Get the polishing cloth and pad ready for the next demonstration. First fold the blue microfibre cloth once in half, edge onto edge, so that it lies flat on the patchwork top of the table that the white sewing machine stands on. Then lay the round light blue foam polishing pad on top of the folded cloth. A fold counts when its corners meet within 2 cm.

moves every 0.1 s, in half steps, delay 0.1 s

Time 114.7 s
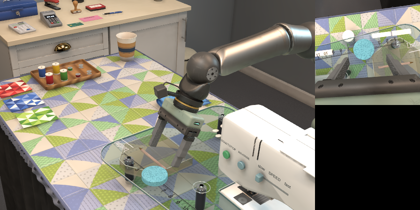C529 R504657455462589476446500584089e604604517

R499500494498500502503
hold
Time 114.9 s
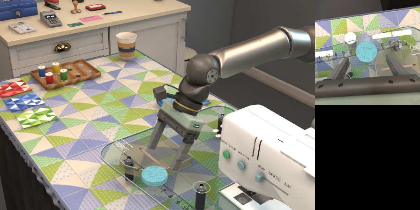C529 R503657453461589475446500584089e603606515

R500500500
hold
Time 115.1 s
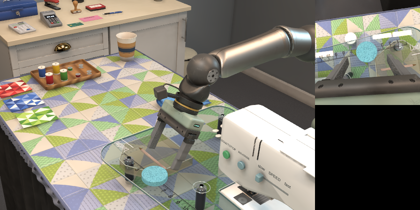C529 R503657453461589475446500584092e603606515

hold
hold
R495512495
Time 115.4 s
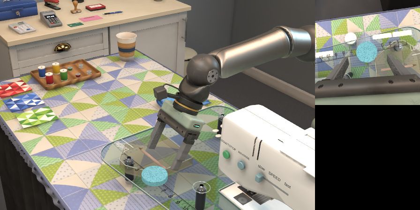C529 R503657453461589475446500584092e603606515

R489526490500500500497
R484536487
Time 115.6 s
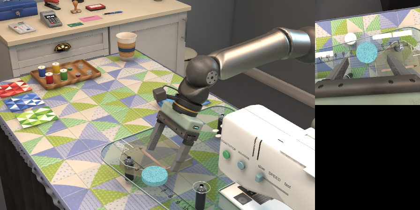C529 R503659452461589475446500584092e603607515

R484536487
R486534488
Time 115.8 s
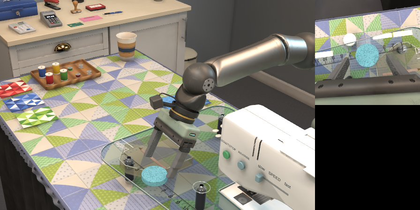C529 R501663451461589475446500584089e601610514

R487528490500500500488
R493516495
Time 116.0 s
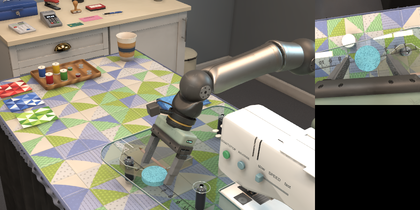C529 R499666449461589475446500584077e599614512

R496508499
hold
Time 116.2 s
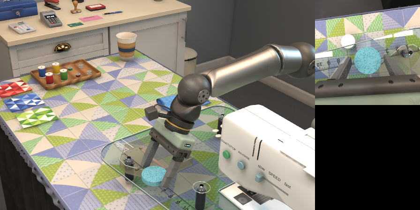C529 R499668449461589475446500584077e598617512

hold
R500500500500500500480
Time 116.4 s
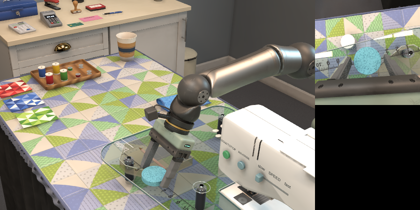C529 R498668449461589475446500584077e598617512

hold
R502498500500500500497
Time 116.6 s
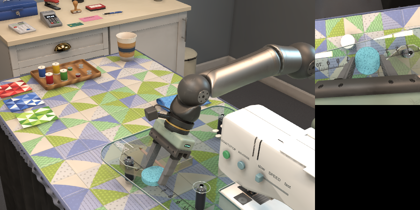C529 R498668449461589475446500584057e598617512

R507484505
R515466510
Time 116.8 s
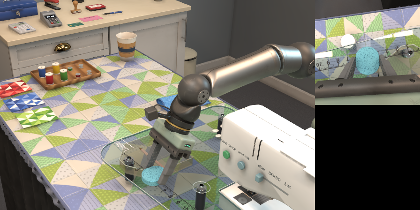C529 R499668449461589475446500584054e598617512

R521454523
R525454532
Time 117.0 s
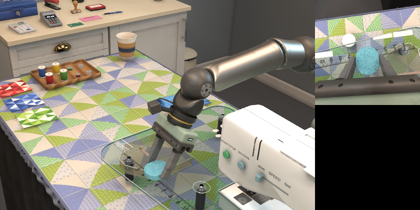C529 R501663451461589475446500584054e600613513

R521462534
R514474526500500500503
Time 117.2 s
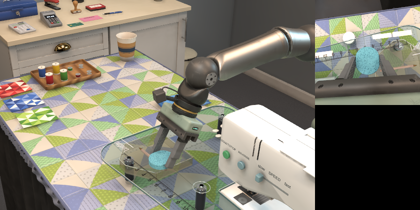C529 R503658455461589475446500584054e603606516

R506488513
R501496504500500500497
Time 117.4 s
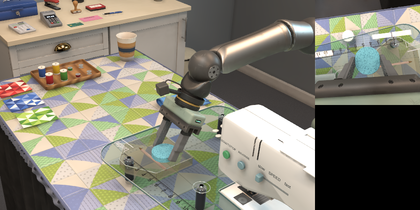C529 R505656457461589475446500584058e605601518

R500502500
hold
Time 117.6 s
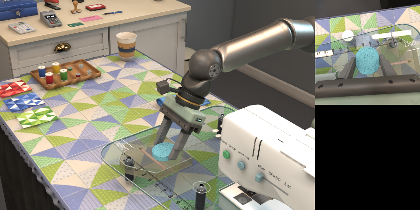C529 R505656457461589475446500584055e605600518

hold
hold
R503502521
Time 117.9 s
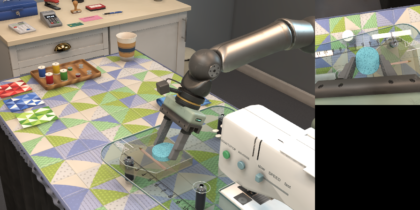C529 R505656457461589475446500584055e605600518

R507502544
R512498569500502500500
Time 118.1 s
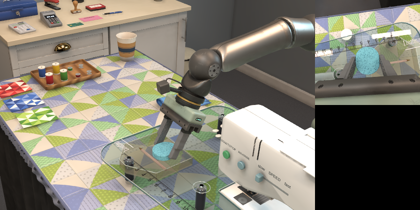C529 R505656461461589475446500584055e606599519

R515500585
R517502600
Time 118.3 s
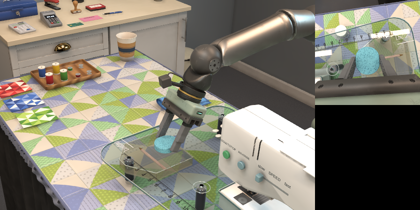C529 R507656469461589475447500585055e608594524

R518502606500502500500
R518502604
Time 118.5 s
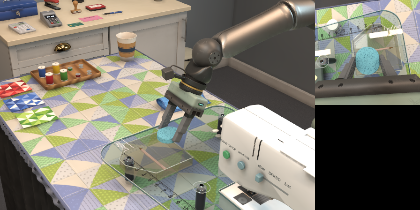C529 R508656480460588475447500585055e611588530

R518502604502502498500
R516502608502502498500
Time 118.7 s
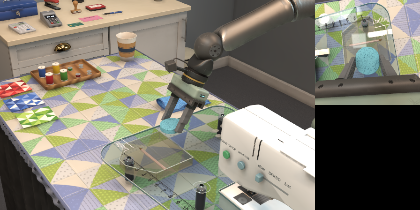C529 R510657489460588475448500585055e615583536

R516502606500502500500
R518502606500502500500
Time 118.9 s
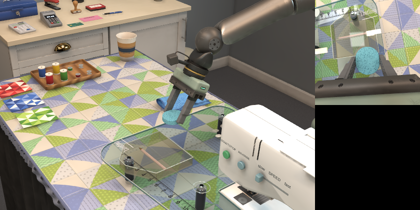C529 R512657504460589476449500586055e618580542

R518502604500502500500
R516502606500502498500
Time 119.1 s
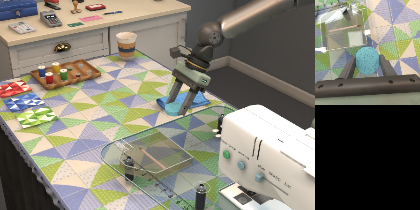C529 R514657515460588477449500586055e621577548

R516502606500504498500
R516502604
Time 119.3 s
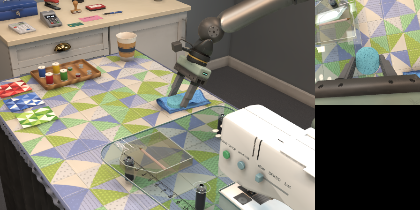C529 R516657527460589477450500587055e623575553

R518502604500502500500
R518504606
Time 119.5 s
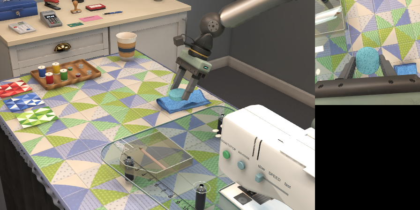C529 R518658539460589477451500587055e625573557

R518506606500502500500
R516512604
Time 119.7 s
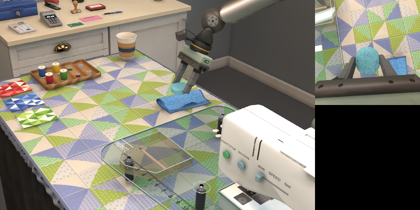C529 R520658551459589477451500587055e627572561

R515522598
R514538589502502500500
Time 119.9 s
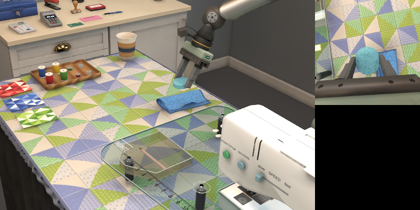C529 R522660562459588477452500588055e628572565

R514554581
R510570562
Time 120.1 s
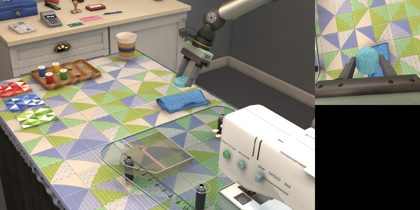C529 R524665572459589478452500588055e628573569

R507580546
R505576531
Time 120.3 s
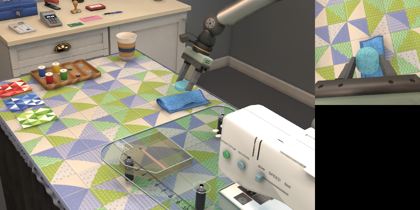C529 R525673578459589478453500588055e626574573

R503564521
R501550508
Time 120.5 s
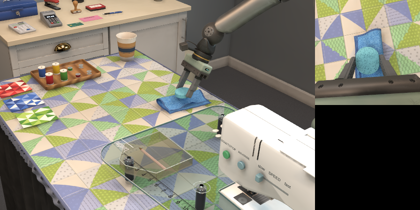C529 R525681581459589478452500588055e622577576

R500534502
R500518500
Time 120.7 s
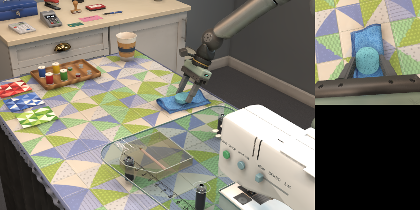C529 R525686582459589478453500588055e620579578

hold
hold
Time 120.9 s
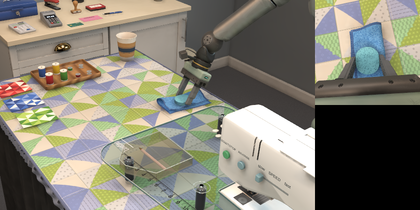C529 R525687582459589478453500588055e619580579

hold
R500500500500500500518
hold
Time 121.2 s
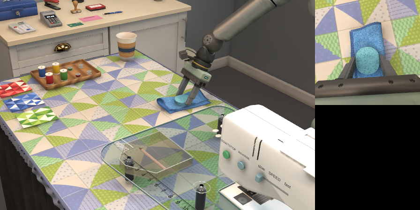C529 R525687582459589478453499588055e619580579

hold
hold
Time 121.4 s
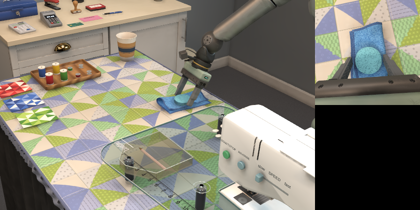C529 R525687582459589478453499588073e619580579

R500498500
R500496500
R500488500
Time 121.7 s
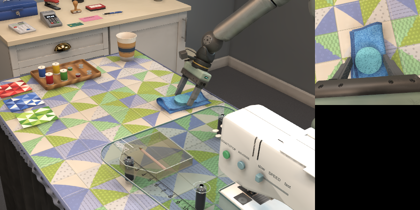C529 R525687582459589478453500588073e619580579

R502476500
R504460501500500500504
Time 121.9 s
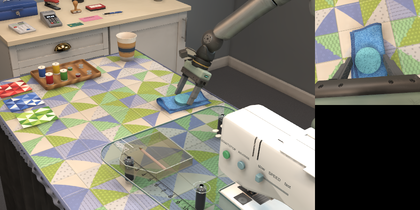C529 R525685582459589478453499588073e619579579

R508444503
R513432508500500500507
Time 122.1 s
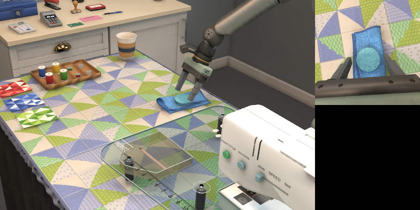C529 R526680582459589478453499588077e621578578

R520422511
R522424512500500500506
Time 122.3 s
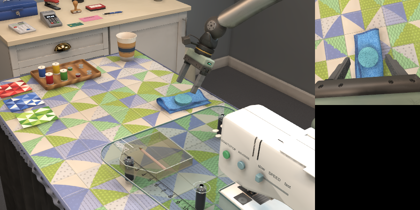C529 R527672583459589479453499588084e626575576

R520434511
R517448509
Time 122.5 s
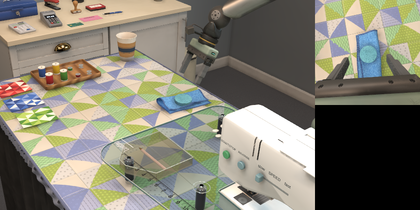C529 R530664584459589479453499588090e631572574

R511462506
R506478503
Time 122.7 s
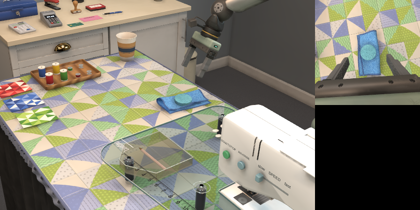C529 R532659585459589479453499588090e634570573

R502492502
R500498502500500498503
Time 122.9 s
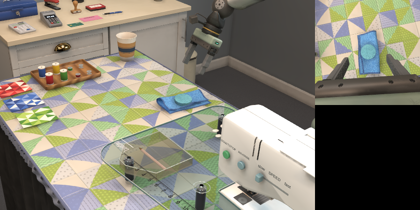C529 R532657585459589479453499588090e636570573

R500500500
hold
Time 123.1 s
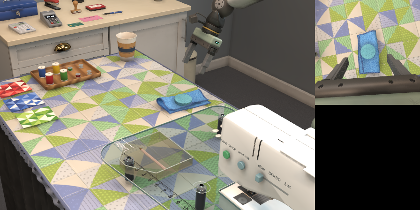C529 R532657586459589479453500588093e636570573

hold
hold
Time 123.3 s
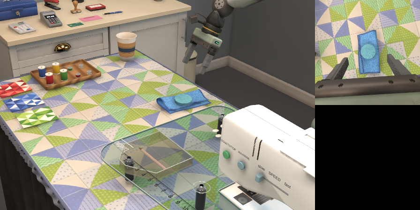C529 R532657585460589479453500588093e636570573

hold
hold
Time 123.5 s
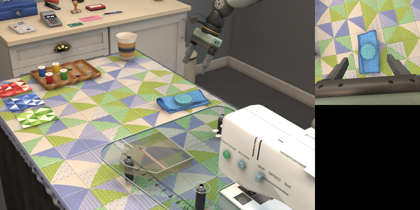C529 R532657585460589479453500588093e636570573

hold
hold
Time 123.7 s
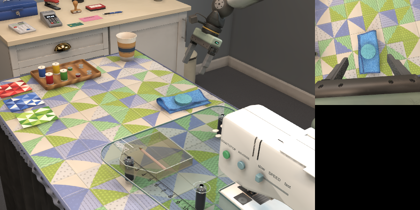C529 R532657585460589479453500588093e636570573

hold
hold
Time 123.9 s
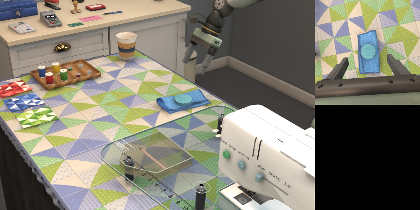C529 R532657585460589479453500588093e636570573

done
